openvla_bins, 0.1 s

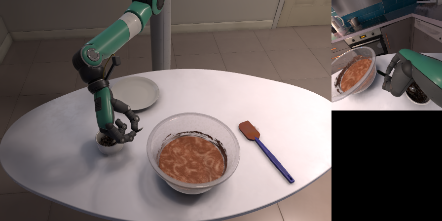R -95 71 873, 69 56 46, -29 80 -53, 0, tips 24 44 134, 28 67 135, 9 54 84. Camera 787, 0 -69 -72

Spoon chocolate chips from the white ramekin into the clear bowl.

129 130 131 132 120 131 0 128 128 128 128 128 128 128 128 128
